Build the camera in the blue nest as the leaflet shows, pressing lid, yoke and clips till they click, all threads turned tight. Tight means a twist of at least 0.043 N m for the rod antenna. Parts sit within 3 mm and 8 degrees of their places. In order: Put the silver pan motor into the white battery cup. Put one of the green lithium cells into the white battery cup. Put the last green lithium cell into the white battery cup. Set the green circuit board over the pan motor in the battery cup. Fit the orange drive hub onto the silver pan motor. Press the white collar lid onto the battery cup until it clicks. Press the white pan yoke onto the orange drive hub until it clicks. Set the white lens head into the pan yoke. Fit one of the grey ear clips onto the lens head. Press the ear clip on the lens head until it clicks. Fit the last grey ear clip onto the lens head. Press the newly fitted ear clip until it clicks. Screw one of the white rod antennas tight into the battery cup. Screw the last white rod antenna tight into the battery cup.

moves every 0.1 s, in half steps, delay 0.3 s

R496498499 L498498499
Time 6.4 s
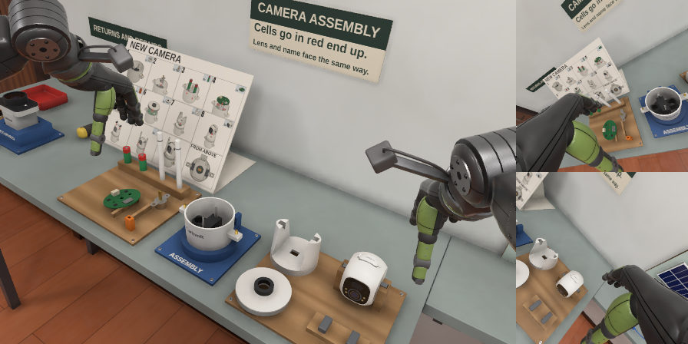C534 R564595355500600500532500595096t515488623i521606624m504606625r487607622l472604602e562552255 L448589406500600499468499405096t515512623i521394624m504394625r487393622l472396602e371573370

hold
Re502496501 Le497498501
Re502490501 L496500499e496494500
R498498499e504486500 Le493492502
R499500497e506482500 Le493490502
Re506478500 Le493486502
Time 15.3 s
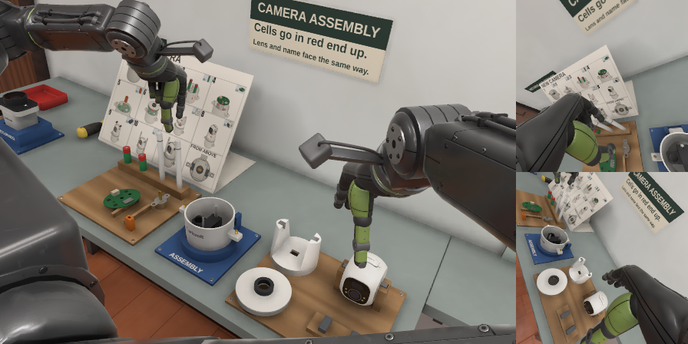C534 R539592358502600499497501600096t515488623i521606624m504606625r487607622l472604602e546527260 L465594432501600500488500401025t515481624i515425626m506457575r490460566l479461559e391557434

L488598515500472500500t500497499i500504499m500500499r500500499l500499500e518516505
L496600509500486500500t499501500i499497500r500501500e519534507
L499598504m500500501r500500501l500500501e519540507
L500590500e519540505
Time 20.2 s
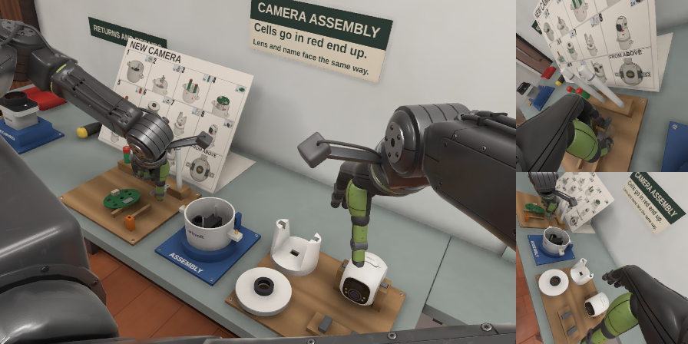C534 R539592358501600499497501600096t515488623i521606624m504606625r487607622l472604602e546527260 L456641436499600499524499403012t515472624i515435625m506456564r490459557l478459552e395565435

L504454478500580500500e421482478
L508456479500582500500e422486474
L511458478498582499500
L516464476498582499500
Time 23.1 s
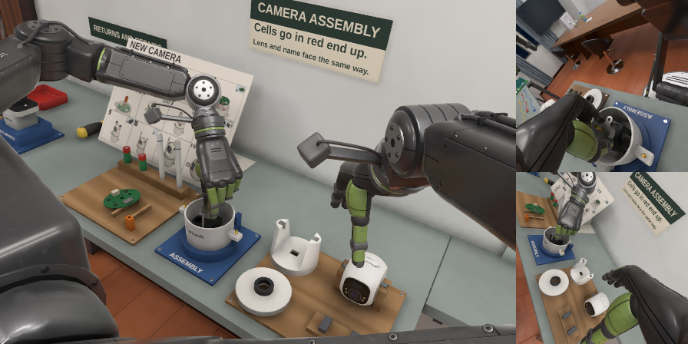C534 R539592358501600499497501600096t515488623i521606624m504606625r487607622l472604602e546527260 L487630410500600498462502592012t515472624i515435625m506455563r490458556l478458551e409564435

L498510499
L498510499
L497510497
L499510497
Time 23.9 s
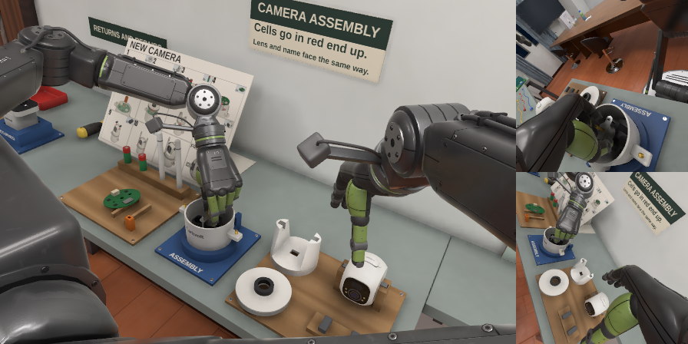C534 R539592358501600499497501600096t515488623i521606624m504606625r487607622l472604602e546527260 L487635410500600498462502592012t515472624i515435625m506455563r490458556l478458551e409567434

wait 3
L496500499
hold
hold
Lt501491498i501509497r500499500
Lt500497499i500503499
Lt500501500i500499500r500501500
Lt500503500i500497500r500501500
Lt500505500i500495500
Lt500506500i500494500m500501505r500501504l500501504
Lt500504500i500496500m500502507l500501503
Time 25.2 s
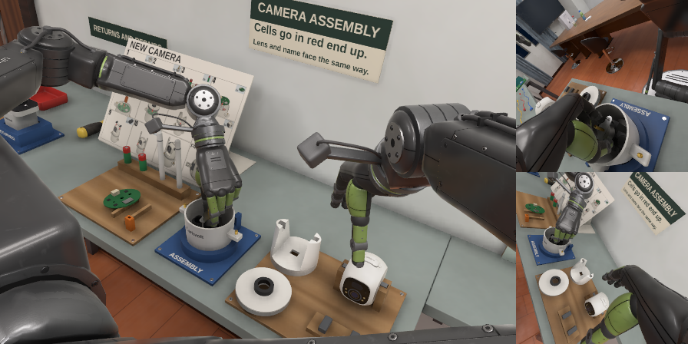C534 R539592358501600499497501600096t515488623i521606624m504606625r487607622l472604602e546527260 L487635410500600498462502592014t514473624i515433625m506455563r490458556l478458551e409567434

Lm500502508r500501507l501502506
Lm500500506l500500503
Lm500499504r500501503l500500503
L498494499r500500502l500500502
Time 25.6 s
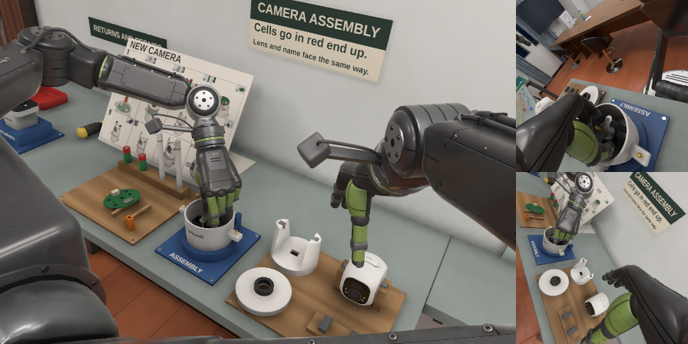C534 R539592358501600499497501600096t515488623i521606624m504606625r487607622l472604602e546527260 L487635410500600498462502592021t514479624i515427625m506457568r490459560l478459554e409567434

L498474499r500500502
Re501502503 L498450499m500500501e498474499
L498434499500498500500r500500502l501500501e494464500
L496428500499494502500r500500501
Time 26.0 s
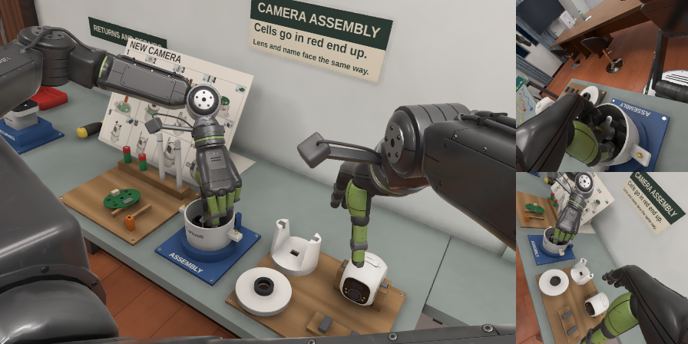C534 R539592358501600499497501600096t515488623i521606624m504606625r487607622l472604602e546527260 L487635410500600498462502592022t514479624i515427625m506457573r490460564l478460557e409567434

L483432506500478500500
L468440517500456500500l500501501
L454462525500438500500
L448482529500428500500e400480487
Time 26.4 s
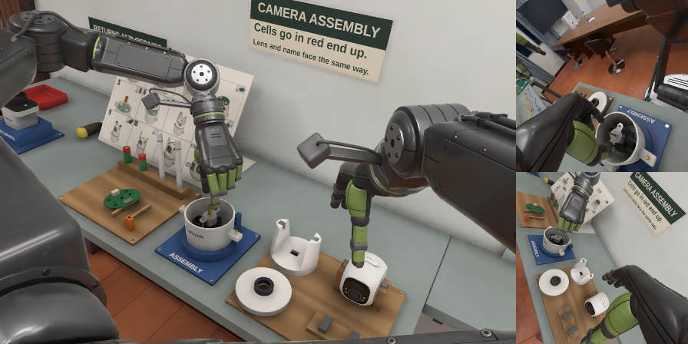C534 R539592358501600499497501600096t515488623i521606624m504606625r487607622l472604602e546527260 L486620410499600498458502591022t514479624i515427625m506457574r490460566l479460559e407561435

L445492530502424501500
L448492529502422501500
L449492527500422500500
L448490529500422500500
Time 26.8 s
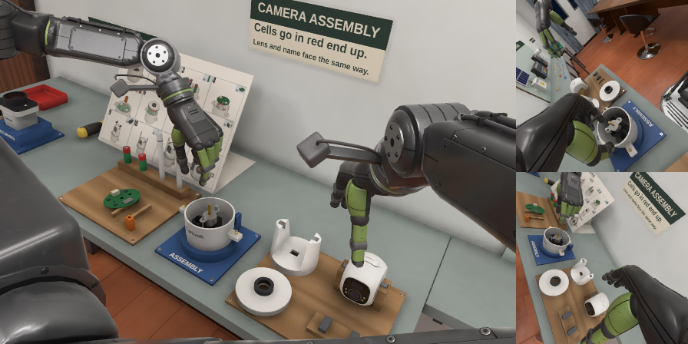C534 R539592358501600499497501600096t515488623i521606624m504606625r487607622l472604602e546527260 L477614416500600498421501561022t514479624i515427625m506457574r490460566l479461560e388556433

L448492529502420501500
L448492529502420501500
L447492531499422502500
L447490531499422502500
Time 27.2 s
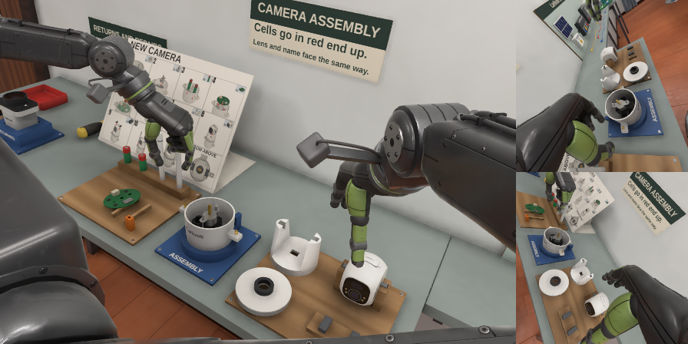C534 R539592358501600499497501600096t515488623i521606624m504606625r487607622l472604602e546527260 L465612423501600499400501508022t514479624i515427625m506457574r490460566l479461560e368556427

L450490530500420500500
L449490532502420501500
L447494537501422503500
L448500546499426502500
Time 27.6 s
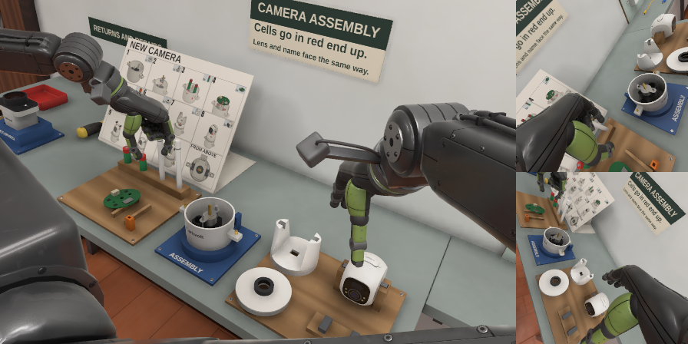C534 R539592358501600499497501600096t515488623i521606624m504606625r487607622l472604602e546527260 L454611429501600499413500452022t514479624i515427625m506457574r490460566l479461560e356561421

L456514564499442502500
L467530579499464502500
L479540588
L489546588500504500500
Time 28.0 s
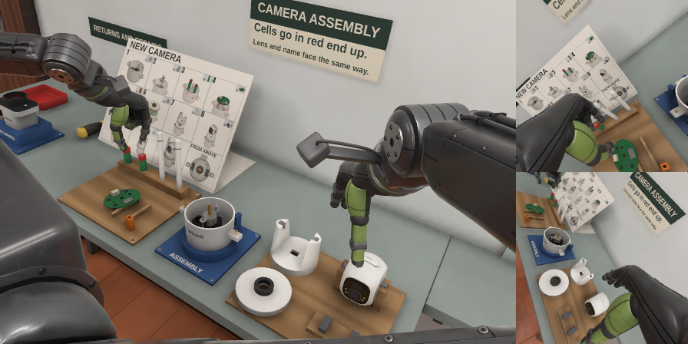C534 R539592358501600499497501600096t515488623i521606624m504606625r487607622l472604602e546527260 L443611439501600499451500413022t514479624i515427625m506457574r490460566l479461560e353563419

L495550580500512500500e510496506
L498552566502512501500e516494508
L499548542502508501500e516496508
L499542519
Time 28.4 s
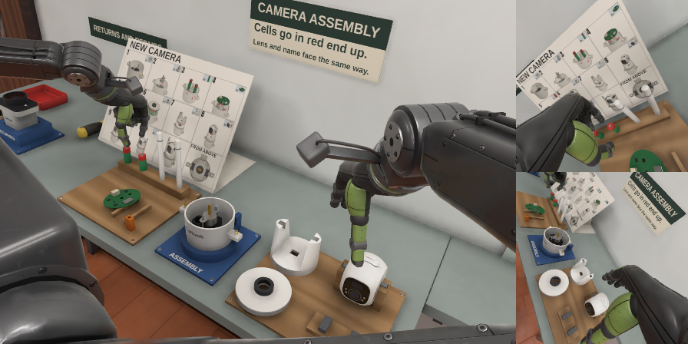C534 R539592358501600499497501600096t515488623i521606624m504606625r487607622l472604602e546527260 L439620458500600499458499409022t514479624i515427625m506457574r490460566l479461560e354564419

L500520504
L501506498
hold
hold
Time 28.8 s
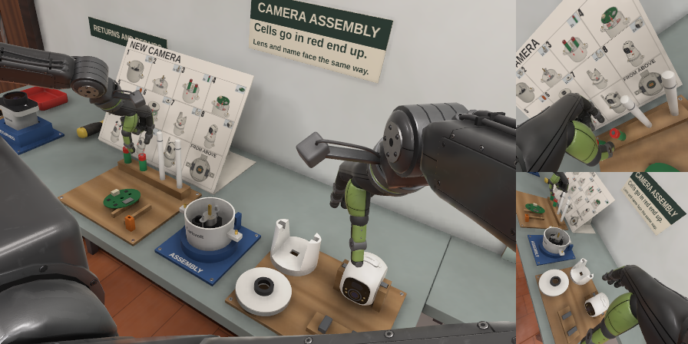C534 R539592358501600499497501600096t515488623i521606624m504606625r487607622l472604602e546527260 L439630466499600499454499411022t514479624i515427625m506457574r490460566l479461560e356563421

hold
hold
L501496496
hold
L501496496
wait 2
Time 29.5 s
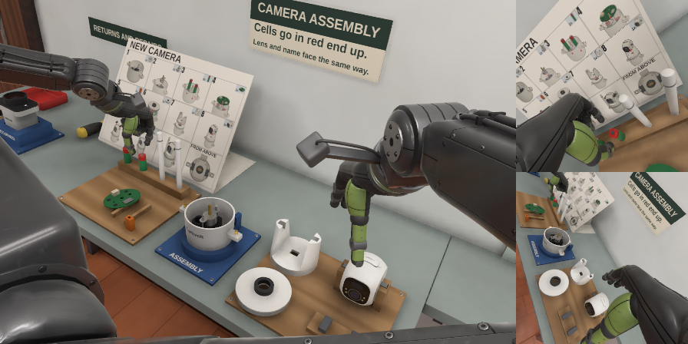C534 R539592358501600499497501600096t515488623i521606624m504606625r487607622l472604602e546527260 L439631466499600499454499411022t514479624i515427625m506457574r490460566l479461560e357563421

hold
L501510496501502498500t501499500i500501500
L501522496t501494499i500506499m500500499r500500499l500500499
L501526496t501499500i500501500m500500501r500499500l501500500
L501522498t501495499i501505499m500500499r500500499l500500499
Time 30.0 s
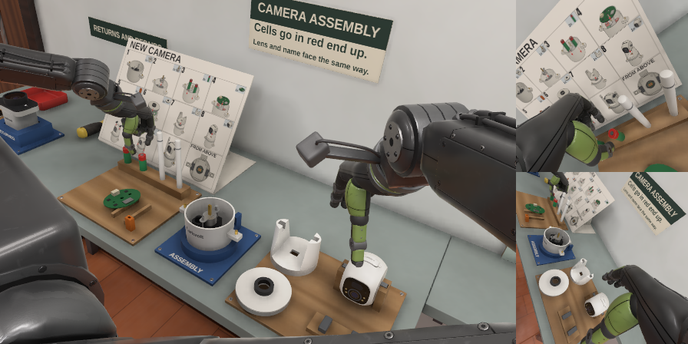C534 R539592358501600499497501600096t515488623i521606624m504606625r487607622l472604602e546527260 L439631466500600499454499411022t514479624i515427625m506457574r490460566l479461560e357563421

L499514497t500500501i500500501m500500501r500500501l500500501
Lt500495499i500505499m500500499r500500499l500500499
Lt499501501i499499501m500500501r500500501l500500501
Lt500497500i500504500m500499500r500500499l501500500
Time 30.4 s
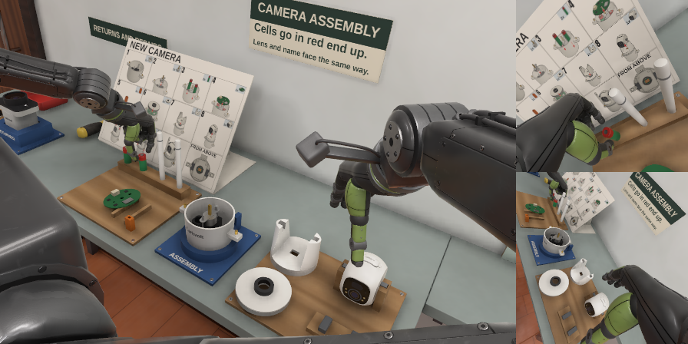C534 R539592358501600499497501600096t515488623i521606624m504606625r487607622l472604602e546527260 L440636466500600499453499412018t515476624i515430625m506457574r490460566l479461559e358564422

Lr500500501
L501496498502500501500t500497500i500505500
Lt500497500i500504500m500500501
Li500504500
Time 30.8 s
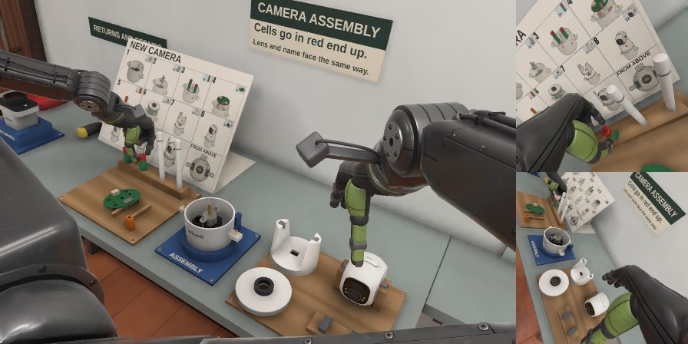C534 R539592358501600499497501600096t515488623i521606624m504606625r487607622l472604602e546527260 L439637466500600499453500412015t515474624i515432625m507457574r490460566l479461559e358564422

Lt500497500i500505500
Lt499497500i500505500
Lt500499500i500501500
Lt500496499i501505498m500500499r500500499
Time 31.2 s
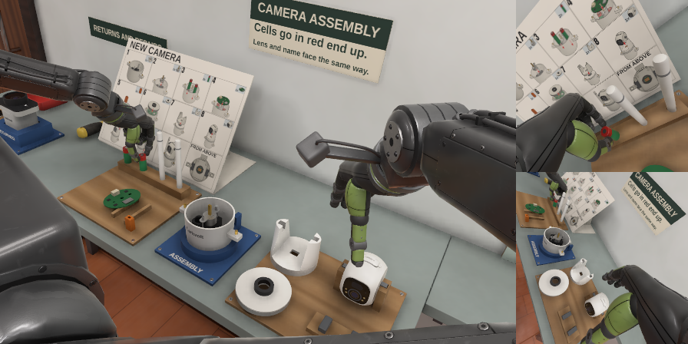C534 R539592358501600499497501600096t515488623i521606624m504606625r487607622l472604602e546527260 L440637466500600500453500412009t515471624i515437625m507456574r490460566l479461559e358564422

Lt501491497i502510496m500500497r500500497l500500498
Lt501487496i502514495l500500497
Li502512496m500500497r500500497
Lt502487496i502512496m500500497r500500497l501500497
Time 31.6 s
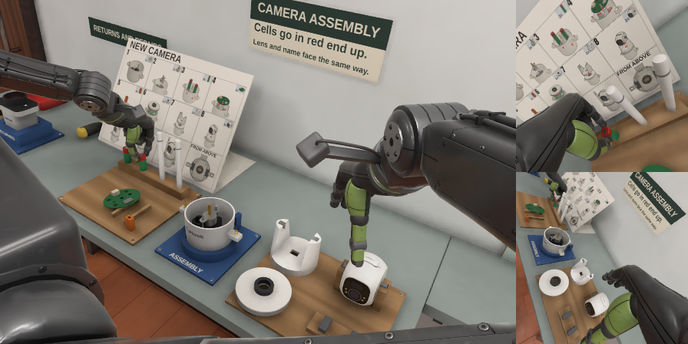C534 R539592358501600499497501600096t515488623i521606624m504606625r487607622l472604602e546527260 L440637466500600500453500412007t515470624i515439626m507456575r490460566l479461559e358564422

L499492497m500500497r500500497
L499474497m500500497r500500497l501499498
L497454497m500500497r500500497l500500498
L494438489
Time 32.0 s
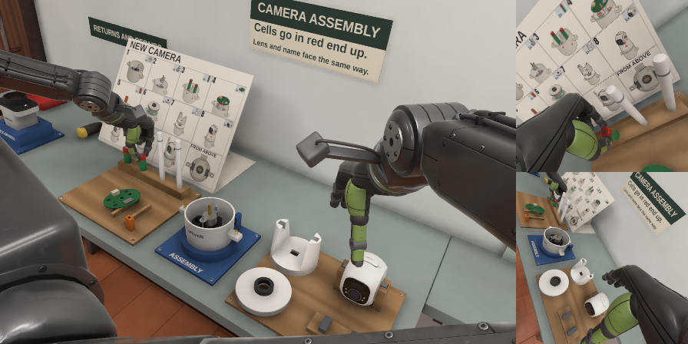C534 R539592358501600499497501600096t515488623i521606624m504606625r487607622l472604602e546527260 L440637466500600500453500412006t515469624i516441625m507456571r490460563l479461556e358564422

L488430476m500500497r500499497l500500498
L476424456
L469422436m500500497l500499499
L485430423
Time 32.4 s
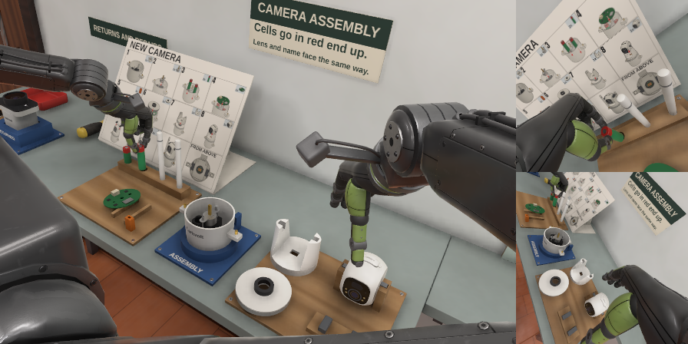C534 R539592358501600499497501600096t515488623i521606624m504606625r487607622l472604602e546527260 L439629465500600500453500411005t515469624i516441625m507456567r490460559l479461554e355564420

L513442417m500499498r499499499l500499499
L549462423
L577482429
L589492431r500498499l500499499e589446558
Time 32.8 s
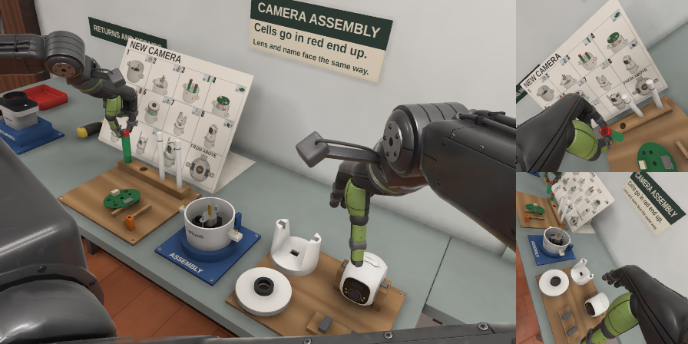C534 R539592358501600499497501600096t515488623i521606624m504606625r487607622l472604602e546527260 L435613453501600500453501412005t515469624i516441625m507456564r490459557l479460552e348566414

L591494432e603440555
L588494433e610442547
L586496433
L588494433
